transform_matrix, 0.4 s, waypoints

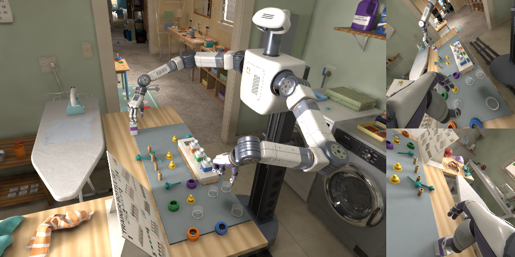R 659 -342 148, 0 0 -100, 70 71 0, 54, tips 15 12 124, 24 81 126, 6 81 125, -10 40 66, -21 39 60. L 450 385 227, 1 0 -100, -17 99 0, 50, tips 15 -14 125, 24 -79 126, 6 -79 126, -10 -40 66, -21 -39 59. Base. Camera 850 1027 866, -32 -80 -50, -94 35 4
right matrix: -0.714 0.700 -0.004 0.659 0.700 0.714 0.005 -0.342 0.006 0.001 -1.000 0.148; gripper: 0.054; thumb: 0.015 0.012 0.124; index: 0.024 0.081 0.126; middle: 0.006 0.081 0.125; ring: -0.010 0.040 0.066; little: -0.021 0.039 0.060
left matrix: -0.986 -0.167 0.005 0.450 -0.167 0.986 0.003 0.385 -0.006 0.002 -1.000 0.227; gripper: 0.050; thumb: 0.015 -0.014 0.125; index: 0.024 -0.079 0.126; middle: 0.006 -0.079 0.126; ring: -0.010 -0.040 0.066; little: -0.021 -0.039 0.059
base: 0.000 0.000 0.000

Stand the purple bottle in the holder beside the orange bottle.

right matrix: -0.710 0.704 -0.002 0.686 0.704 0.710 0.001 -0.392 0.002 -0.001 -1.000 0.135; index: 0.024 0.082 0.126; little: -0.021 0.039 0.058
left matrix: -0.986 -0.167 -0.002 0.450 -0.167 0.986 0.003 0.385 0.002 0.003 -1.000 0.227; gripper: 0.051; thumb: 0.015 -0.013 0.125; middle: 0.006 -0.080 0.126; ring: -0.010 -0.041 0.065
base: 0.000 -0.001 0.000
